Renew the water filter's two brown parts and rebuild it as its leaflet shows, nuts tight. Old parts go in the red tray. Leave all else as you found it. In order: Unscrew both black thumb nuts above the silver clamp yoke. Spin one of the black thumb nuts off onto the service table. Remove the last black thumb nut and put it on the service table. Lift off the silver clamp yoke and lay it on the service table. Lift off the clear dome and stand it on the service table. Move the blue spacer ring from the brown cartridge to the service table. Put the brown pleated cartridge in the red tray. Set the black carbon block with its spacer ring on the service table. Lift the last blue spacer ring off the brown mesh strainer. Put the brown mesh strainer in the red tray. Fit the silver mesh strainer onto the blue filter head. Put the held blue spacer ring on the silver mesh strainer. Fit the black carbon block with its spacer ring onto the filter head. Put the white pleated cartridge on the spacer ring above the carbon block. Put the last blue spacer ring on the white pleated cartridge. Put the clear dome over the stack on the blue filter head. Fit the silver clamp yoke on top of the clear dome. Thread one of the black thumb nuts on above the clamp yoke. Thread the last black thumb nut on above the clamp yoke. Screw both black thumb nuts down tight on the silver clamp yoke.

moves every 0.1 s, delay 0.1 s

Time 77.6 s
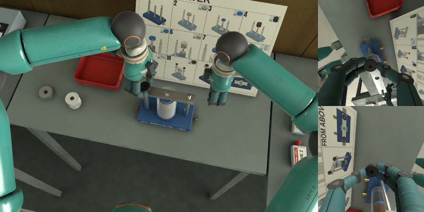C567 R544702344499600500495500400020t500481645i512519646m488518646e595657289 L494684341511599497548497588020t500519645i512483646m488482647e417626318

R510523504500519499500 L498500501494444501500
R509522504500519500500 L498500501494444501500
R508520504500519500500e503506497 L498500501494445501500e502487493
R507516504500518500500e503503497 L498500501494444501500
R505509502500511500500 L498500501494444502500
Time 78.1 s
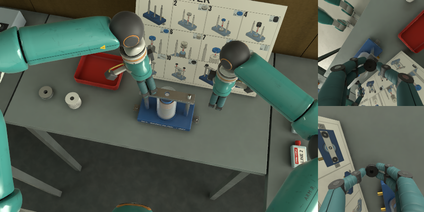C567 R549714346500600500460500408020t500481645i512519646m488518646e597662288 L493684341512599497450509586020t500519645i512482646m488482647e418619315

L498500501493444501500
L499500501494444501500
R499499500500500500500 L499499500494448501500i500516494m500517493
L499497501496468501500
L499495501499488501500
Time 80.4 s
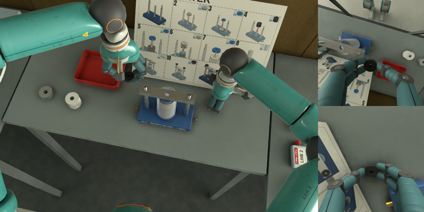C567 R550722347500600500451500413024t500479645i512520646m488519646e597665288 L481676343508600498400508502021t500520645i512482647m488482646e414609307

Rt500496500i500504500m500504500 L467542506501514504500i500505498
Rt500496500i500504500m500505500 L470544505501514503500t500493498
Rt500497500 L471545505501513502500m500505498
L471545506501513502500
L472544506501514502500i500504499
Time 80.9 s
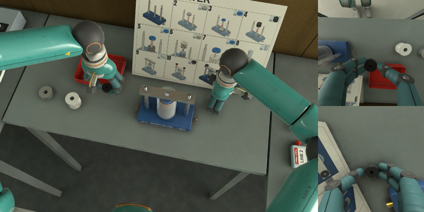C567 R550722347500600500451500413033t500474645i512525646m488525646e597665288 L464699347502600499404502527021t500520645i512482646m488482646e403618310

L474541505500514502500
L481530503500513501500e492512503
L488519502500512500500
L495509501500508500500
hold
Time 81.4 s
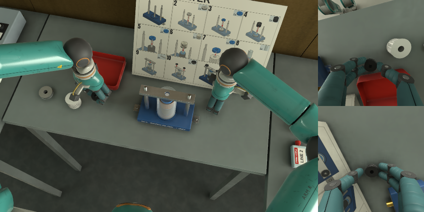C567 R550722347500600500451500413034t500474645i512525646m488525646e597665288 L453716349500600499413501549022t500520645i512482647m488482646e397627313

hold
L500499500
R500499500 L500500500
R500493500 L500505500501500500500
R500484500 L501509501
R499470500 L501508500
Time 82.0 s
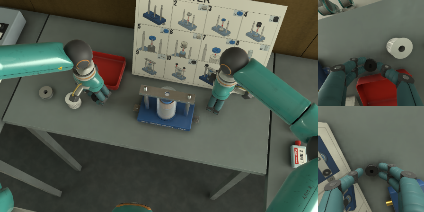C567 R550720347500600500451500413034t500474645i512525646m488525646e597665288 L453717350500600500413500550022t500520645i512482647m488482646e396627313

R498458500t500498500i500502500m500502500 L501506500t500495498i500503499m500504499
R497451500500498500500 L500507500t500498500i500501500m500501500
R495450499500496500500 L500509500t500501500i500499500m500499500
R490450498500495500500 Lt500502500i500498500m500498500
R484453497500494500500e488469505 Lt500503500i500497500m500497500
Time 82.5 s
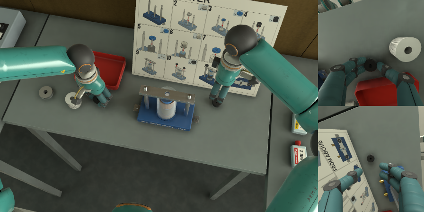C567 R549697346500600500455500411038t500472645i512527646m488527646e595655289 L454721350500600500413500550024t500521645i512480647m488481647e397629314

R474459495500494500500e483467507 Lt500504500i500496500m500496500
R465467492500495500500e479470509 L499500500i500495500m500495500
R457478490499495500500e476478511 Lt500503500
R453486490499495500500e472485514
R450490490500495500500e471490514
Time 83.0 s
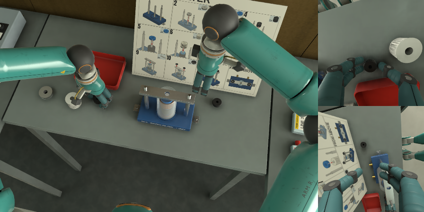C567 R531679343500600500464500407038t500472645i512527646m488527646e586641293 L454722350500600500413500550034t500526645i512475647m488475647e397630314

R452497489500495500500e471495514
R460498491500494501500
R471499494500494501500
R483500496500495500500
R491500498500495500500
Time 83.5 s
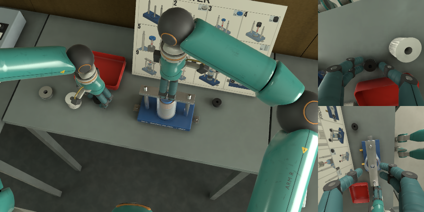C567 R510677338500600500474500403038t500472645i512527646m488527646e573638300 L454721350500600500413500550035t500527645i512475647m488475647e397630314

hold
hold
hold
hold
hold
R500506500 L500493500
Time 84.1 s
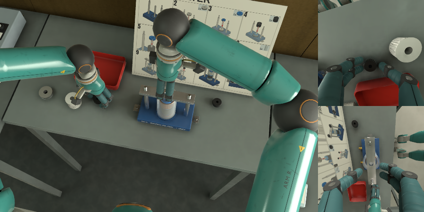C567 R509677338500600500477500403038t500472645i512527646m488527646e571638300 L454722350500600500413500550035t500527645i512475647m488475647e397630314

R500513500500499500500 L500486500
R500522500 L501476500
R500526499t500504500i500497500m500496500 L501468500500501500500t500504500i500496500m500496500
R500522499i500496500 L501464500500506500500t500512500i500488500m500487500
R500513500t500504500m500496500 L500464500500510501500t500516500i500484500m500484500
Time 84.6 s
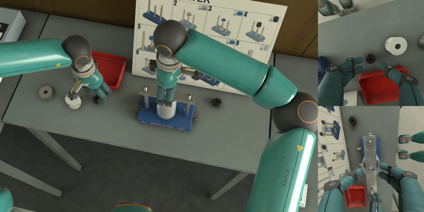C567 R509687338500600500478500402035t500474645i512526646m488525646e572642301 L454710350500600501414500551039t500529646i512473647m488473647e396626312

R500506500t500504500i500496500m500496500 L500464500500512500500t500512500e499485491
R500502500t500504500i500496500m500496500 L501464501500513500500e499487492
Rt500504500i500496500m500496500 L501464500500513500500e499490493
Ri500496500m500496500e501498499 L500464500500513500500
Rt500505498i500497499m500497499 L500465500499513500500
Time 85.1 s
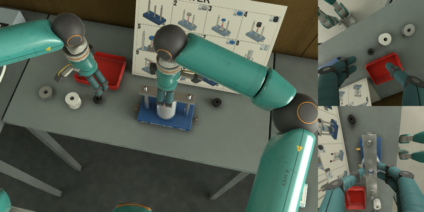C567 R509689338500600500478500402026t500478645i512521646m488521646e573644301 L454691350500600501428500569067t500543646i512458647m488458647e394619307

Rt500511496i500493498m500492498 L501465501499513500500
R500502500500500500500t500516494i500489496m500489496 L501474500500513501500
L501481500500512500500
Ri500488496m500488496 L500491501500508500500
Ri500489497
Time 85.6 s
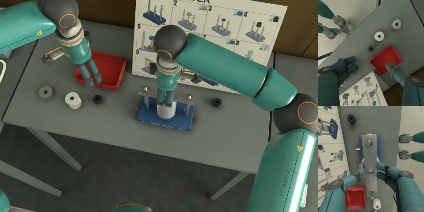C567 R509689338500600500478500402023t500480645i512520646m488520646e573644301 L454676350501600501446500584068t500543646i512458647m488458647e394616305

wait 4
L500501500
hold
hold
hold
R500499500
R500497500
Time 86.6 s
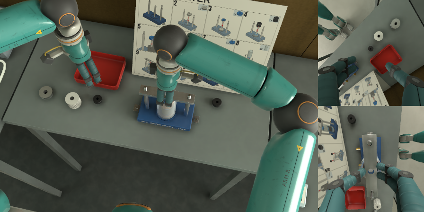C567 R509689338500600500478500402023t500480645i512520646m488520646e573644301 L454676350500600501447500585068t500543646i512458647m488458647e394616305

R500493500
R500490500
R500489500 L500500500
R500487500
R500484500
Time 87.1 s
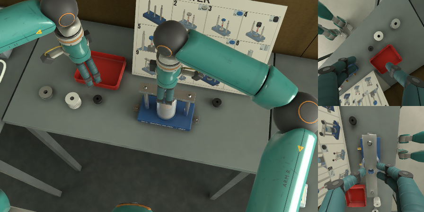C567 R509685338500600500478500402023t500480645i512520646m488520646e572642301 L454676350500600501447500585068t500543646i512458647m488458647e394616305

R502481499 L501500500
R511478491 L507500498
R522478482e523481484 L517500496
R532492474e534482476 L532500494
R538508469e543495473 L544500491
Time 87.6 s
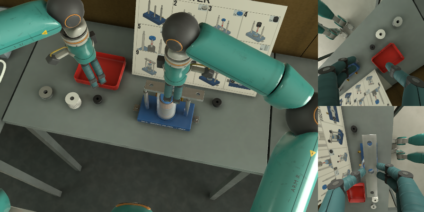C567 R515674333500600501478501402023t500480645i512520646m488520646e576636298 L459676349500600501447500585068t500543646i512458647m488458647e397615306

R539524469e542509475 L550501490
R535530472 L552499490
R530536474 L553499490
R528541476 L553500489e545496505
R526544479 L552500490e545497502
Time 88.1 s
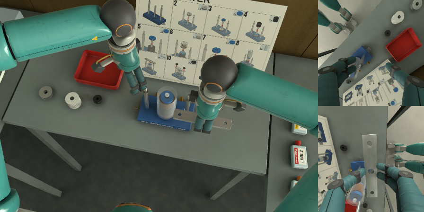C567 R533690317500600501478501402023t500480645i512520646m488520646e598639283 L486676343500600500447500585068t500543646i512458647m488458647e416613311

R523545481e523521479 L550500490
R521546482 L542501491
R519542484 L531500493
R514531488 L518499496
R509521492 L509500498
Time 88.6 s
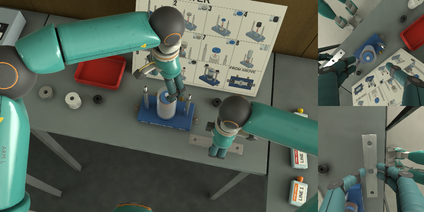C567 R545713308500600500478500402023t500480645i512520646m488520646e610650272 L508676338500600500447500585068t500543646i512458647m488458647e438614311

R504510496
hold
hold
hold
hold
L500506499
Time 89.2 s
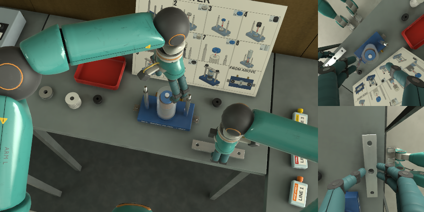C567 R547717306500600500478500402023t500480645i512520646m488520646e611652269 L509676338500600500447500585068t500543646i512458647m488458647e440614311

L500514498
L500525499
L500535500
L500543500
L500544500
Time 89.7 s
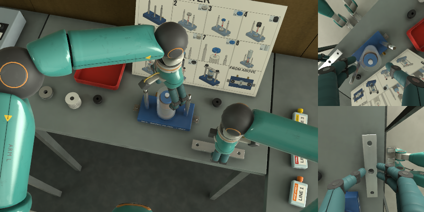C567 R546717306500600500478500402023t500480645i512520646m488520646e611652269 L509689337500600500447500585068t500543646i512458647m488458647e440617313

L500540500
L500533500t500496500i500504500m500504500
L500522499501501500500t500488500i500512500m500512500e504505502
L500513499t500488500m500512500
Lt500496500i500503500m500503500
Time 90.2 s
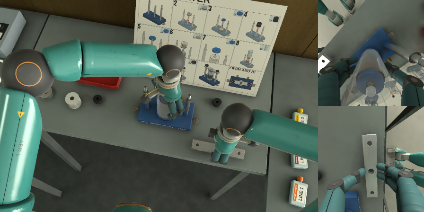C567 R546717306500600500478500402023t500480645i512520646m488520646e611652269 L509706337500600501447499585054t500536646i512465647m488465647e441625317

Lt500489497i500507498m500507498
L499502501t500478494i500515497m500515497
Lt500473491i500520495m500520495
Lt500475492m500520495
Lt500473491i500522494m500523494
Ri500488496 L500501500i500522495m500523495
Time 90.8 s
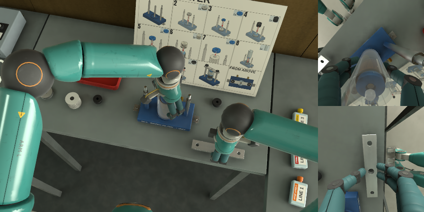C567 R546717306500600500478500402023t500480645i512520646m488520646e611651269 L509706337500600501447499585050t500533645i512467646m488466646e441625316

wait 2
R500504501t500512496i500490497m500491498 L500496500t500478494i500517496m500518496
R500509501t500510497i500492497m500492498 L500488500t500482496i500514498m500515498
R500508500t500509497m500493498 L500472500t500485497i500512498m500513498
R500505500t500506498i500495498m500495498 L500458500t500488498i500510499m500511499
R500506499t500502500i500498500m500498500 L500450500t500489498i500509498m500510498
R500508499t500499500i500501500m500501500 L500446500t500490498
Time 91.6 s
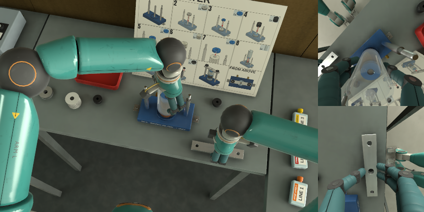C567 R547720307500600500478500402024t500479645i512520646m488520646e611653269 L509696337500600501447499585051t500534645i512466647m488466647e440620314

R500505500t500498500i500502500m500502500 L501445500i500508499m500509499
Rt500497499i500503500m500503500 L498446499t500491498i500507499m500508499
Rt500497500i500504500m500504500 L486453496499499500500i500506499
Rt500497500m500504500 L471464493t500491499
Rt500497500i500503500 L459486491m500507499
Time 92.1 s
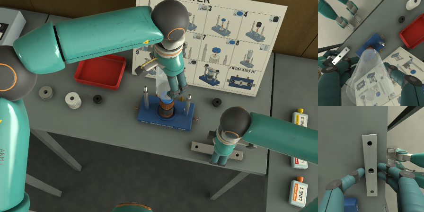C567 R547722306500600500478500402031t500476645i512523646m488523647e611654270 L507668336500600501447500585051t500534645i512466647m488466647e437610309

Rt500498500 L455508489t500492499
L457526489e455500497
L461535490
Rt500499500 L464540491i500506499
L466543491
